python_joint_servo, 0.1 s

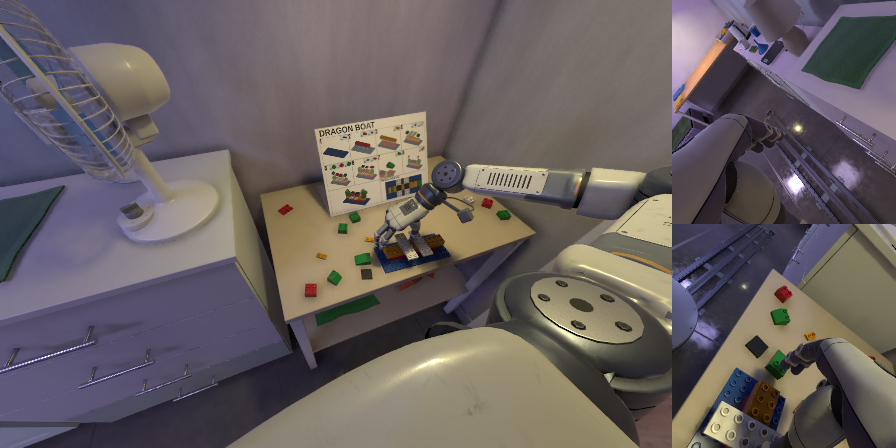R joints 70 92 -91 109 122 -55 -76, 379 -387 80, 0 0 -100, 25 97 0, 86, tips 15 -3 124, 23 97 126, 6 100 125, -10 40 66, -21 39 59. L joints -4 143 56 114 124 -116 111, 323 242 522, -5 4 -100, -45 -89 -2, 96, tips 15 12 123, 21 -106 124, 4 -106 125, -13 -107 122, -28 -104 102. Torso joints 629. Base. Head -29 48. Camera 118 -39 598, 58 -33 -74, -49 -87 0
right.servo_j([1.222, 1.609, -1.587, 1.903, 2.129, -0.960, -1.329])
right.gripper.move(0.086)
right.move_thumb(0.015, -0.003, 0.124)
right.move_index(0.023, 0.097, 0.126)
right.move_middle(0.006, 0.100, 0.125)
right.move_ring(-0.010, 0.040, 0.066)
right.move_little(-0.021, 0.039, 0.059)
left.servo_j([-0.068, 2.502, 0.977, 1.997, 2.157, -2.017, 1.945])
left.gripper.move(0.096)
left.move_thumb(0.015, 0.012, 0.123)
left.move_index(0.021, -0.106, 0.124)
left.move_middle(0.004, -0.106, 0.125)
left.move_ring(-0.013, -0.107, 0.122)
left.move_little(-0.028, -0.104, 0.102)
torso.move(0.629)
base.move(0.000, 0.000, 0.000)
head.move(-0.511, 0.840)

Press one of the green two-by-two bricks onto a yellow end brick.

right.servo_j([1.228, 1.549, -1.567, 1.879, 2.097, -0.937, -1.235])
right.gripper.move(0.065)
right.move_thumb(0.015, 0.010, 0.124)
right.move_index(0.024, 0.086, 0.126)
right.move_middle(0.006, 0.088, 0.125)
right.move_little(-0.022, 0.039, 0.059)
left.servo_j([-0.069, 2.503, 0.977, 1.996, 2.156, -2.016, 1.945])
head.move(-0.509, 0.840)
